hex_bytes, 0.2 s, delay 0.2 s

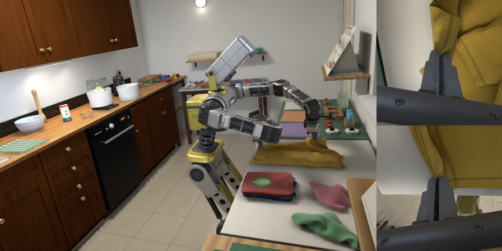R 326 660 1504, 16 92 35, -38 39 -84, 3. L 581 607 1379, 21 92 32, -51 38 -77, 3. Base. Camera 1501, -4 31 95, 99 14 0

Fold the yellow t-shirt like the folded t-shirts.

80083A80E90B80D7FAF558218B982E8FC8678AAFFF800800800
